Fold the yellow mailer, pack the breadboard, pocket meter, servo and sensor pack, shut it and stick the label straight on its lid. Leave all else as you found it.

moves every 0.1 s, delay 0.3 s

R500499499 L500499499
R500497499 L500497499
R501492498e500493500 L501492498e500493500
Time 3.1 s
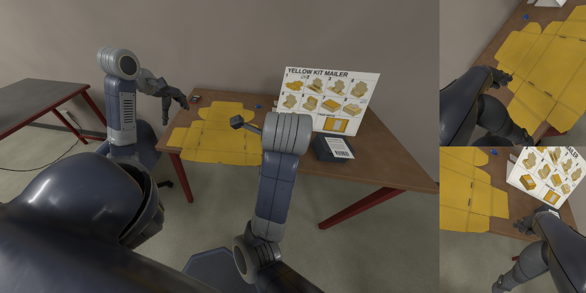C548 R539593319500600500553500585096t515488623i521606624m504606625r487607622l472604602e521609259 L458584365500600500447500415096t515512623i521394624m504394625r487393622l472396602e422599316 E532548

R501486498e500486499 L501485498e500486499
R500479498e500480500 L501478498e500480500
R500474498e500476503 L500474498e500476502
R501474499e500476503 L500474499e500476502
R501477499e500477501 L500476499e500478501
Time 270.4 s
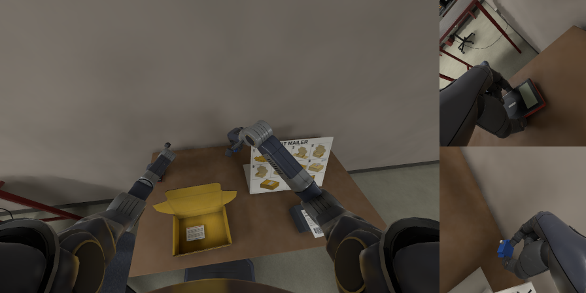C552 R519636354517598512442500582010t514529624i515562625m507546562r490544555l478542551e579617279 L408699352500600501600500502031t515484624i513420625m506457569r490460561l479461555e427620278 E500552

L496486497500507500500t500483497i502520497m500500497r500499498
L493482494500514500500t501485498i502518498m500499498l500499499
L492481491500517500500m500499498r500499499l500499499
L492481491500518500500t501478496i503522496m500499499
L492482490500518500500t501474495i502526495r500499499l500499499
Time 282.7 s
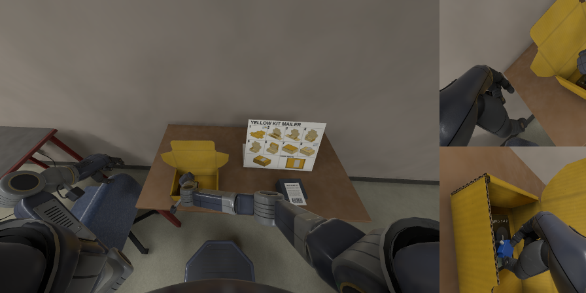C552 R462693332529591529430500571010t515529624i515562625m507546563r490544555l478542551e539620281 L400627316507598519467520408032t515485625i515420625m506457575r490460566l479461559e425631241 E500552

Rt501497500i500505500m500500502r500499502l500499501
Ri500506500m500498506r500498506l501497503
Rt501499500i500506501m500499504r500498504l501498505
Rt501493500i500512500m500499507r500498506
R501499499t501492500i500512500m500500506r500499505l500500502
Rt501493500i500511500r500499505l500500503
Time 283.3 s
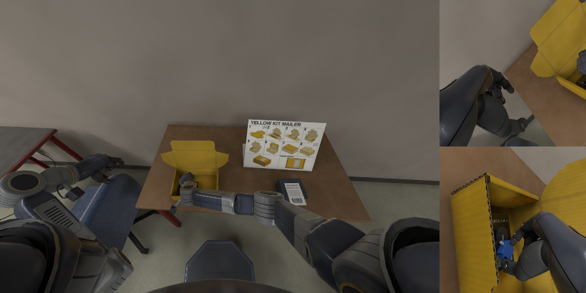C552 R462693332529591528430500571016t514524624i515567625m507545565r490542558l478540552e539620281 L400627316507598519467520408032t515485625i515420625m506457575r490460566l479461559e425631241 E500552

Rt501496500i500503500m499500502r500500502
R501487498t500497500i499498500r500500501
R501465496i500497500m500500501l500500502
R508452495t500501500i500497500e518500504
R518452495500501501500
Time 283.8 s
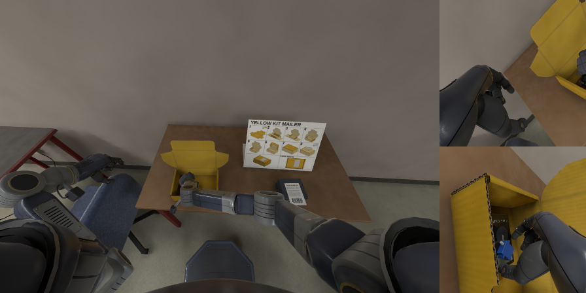C552 R462693332529591528430500571030t515517624i515581625m506544573r490540565l478539558e539620281 L400627316507598519467520408032t515485625i515420625m506457575r490460566l479461559e425631241 E500552

R532462495499502501500t500498500i500502500
R544473494498504502500
R551480493498505503500
R553483493498504503500t500499500e534515460
R553484493498504502500t500497500i500503500e526514454
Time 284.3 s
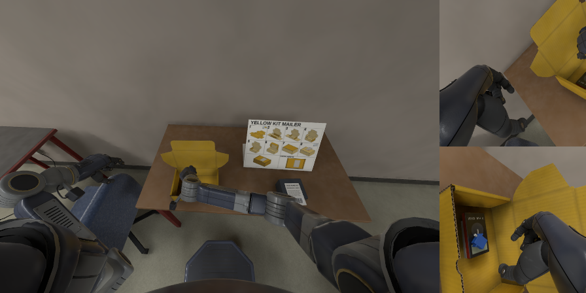C552 R469672330528592528431499572030t515516624i515577625m506544574r490540566l478539560e550623280 L400627316507598519467521408032t515485625i515420625m506457575r490460566l479461559e426631241 E500552

R551485492498504502500e509515440
R549485493498504503500e481515423
R547485494498504503500i500501500e456508420
R547486493498504502500t500497500i500504500e449499437
R549487491498504501500e459493457
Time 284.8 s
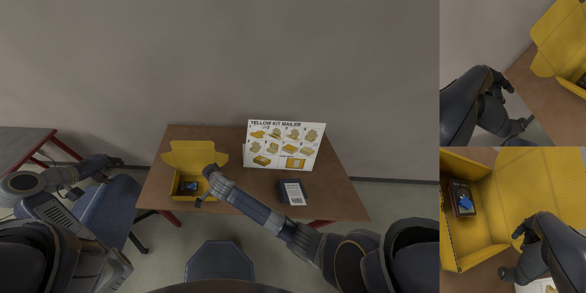C552 R496662327524595522437498577036t515512624i515582625m506544574r490540566l478539560e565632254 L400627316507598519467520408032t515485625i515420625m506457575r490460566l479461559e425631241 E500552

R552485492498505502500e470492474
R553485491498504503500
R554485489498504503500t500497500i500503500
R552485487498504503500
R551485486498505503500
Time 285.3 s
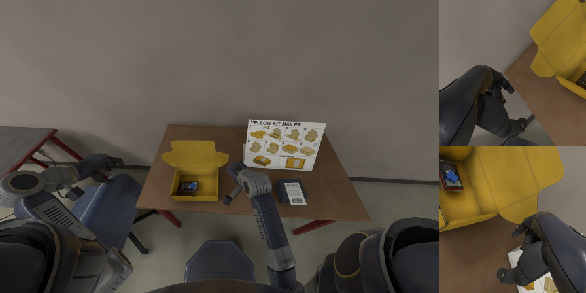C552 R522654323520597517443497582041t515509624i515586625m506544574r490540566l478539560e543631224 L400627317507598519467521408032t515485625i515420625m506457575r490460566l479461559e425631242 E500552

R551485486497505502500t500499500
R551484485497504503500t500496500i500503500
R551485485498504503500
R551485485498504503500
R550485484497504503500
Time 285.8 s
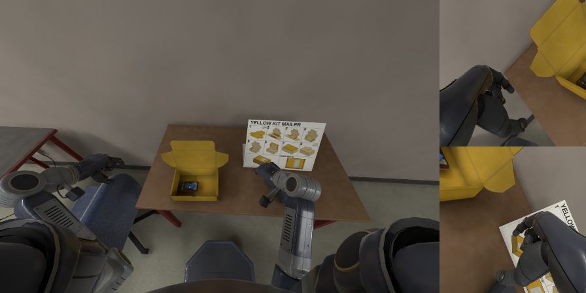C552 R550646316515598512450497587045t515506624i515588625m506544574r490540566l478539560e538631224 L400627316507598519467521408032t515485625i515420625m506457575r490460566l479461559e425631242 E500552

R551485484497505503500t500497500i500503500
R551485485497505503500
R550485485497504504500
R550485485498504504500e543497516
R551485485498504503500t500495500i500504500
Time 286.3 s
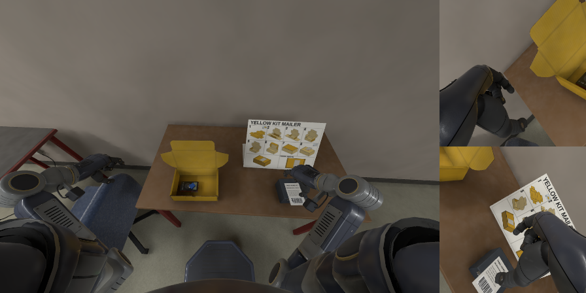C552 R576638308510599507457498590051t515502624i515592625m506544574r490540566l478539560e548634236 L400627316507598519467520408032t515485625i515420625m506457575r490460566l479461559e425631242 E500552

R551485484497504503500
R550485485498504503500t500497500i500503500e546488500
R549486485498505503500e547485489
R543487485498504502500e541484487
R525492491499502501500e523489492
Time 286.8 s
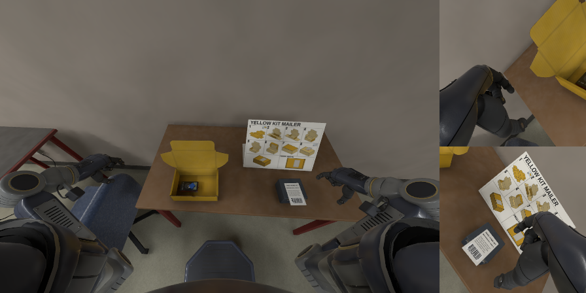C552 R603630300503600502464499593060t515496624i515597625m506544574r490540566l478539560e571632245 L400627316507598519467520408032t515485625i515420625m506457575r490460566l479461559e425631242 E500552

R507497497
hold
hold
hold
hold
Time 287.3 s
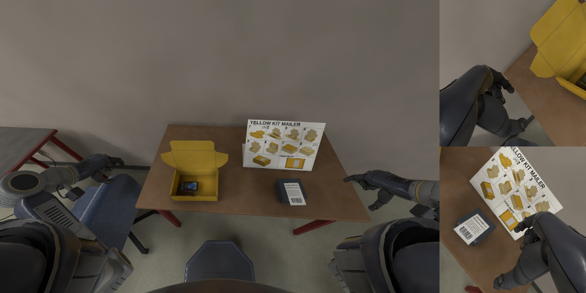C552 R620625295500600500469500595061t515495624i515598625m506544574r490540566l478539560e586625241 L400627317507598519467520408032t515485625i515420625m506457575r490460566l479461559e424631242 E500552

R501500498
hold
hold
hold
hold
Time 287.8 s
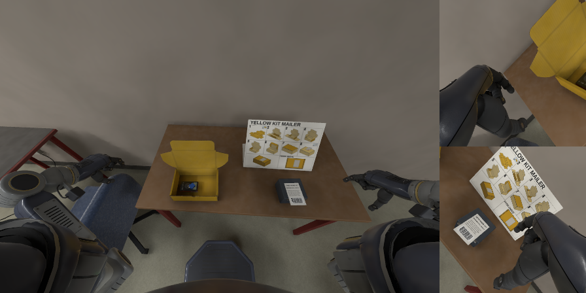C552 R620625295500600500469500595061t515495624i515598625m506544574r490540566l478539560e587626241 L400627316507598519467520408032t515485625i515420625m506457575r490460566l479461559e425631242 E500552

B500495503
B500488507
B501480512
B502473517
R504502499 B502465521
B502459525
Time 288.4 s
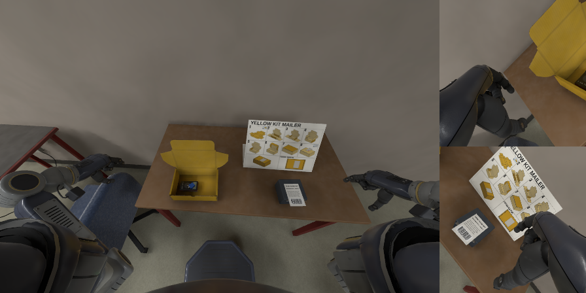C552 R621624295501600500469500595061t515495624i515598625m506544574r490540566l478539560e587626240 L401627316508598519467521408032t515485625i515420625m506457575r490460566l479461559e425631242 E500552

B503453529
B504448532
B504444534
B504440537
B504437539
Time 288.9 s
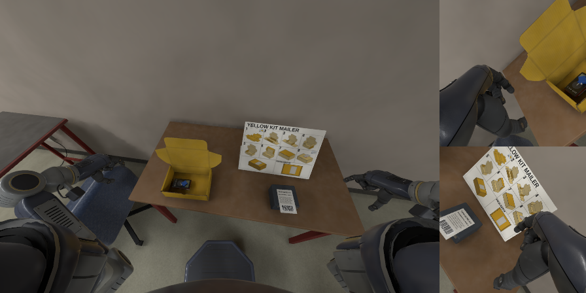C552 R621625295500600500469500595061t515495624i515598625m506544574r490540566l478539560e585626240 L400627317507598519467521408032t515485625i515420625m506457575r490460566l479461559e423631243 E500552

B504435540
B505435540
B505435540
B505436539
B504438538
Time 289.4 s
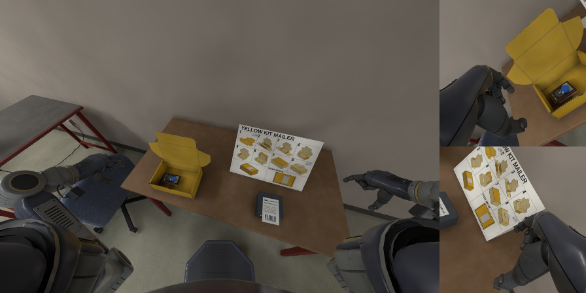C552 R620625295500600500469500595061t515495624i515598625m506544574r490540566l478539560e583626239 L400627317507598519467521408032t515485625i515420625m506457575r490460566l479461559e421631243 E500552

B504442536
B504446533
B503450530
B502455527
B502462524
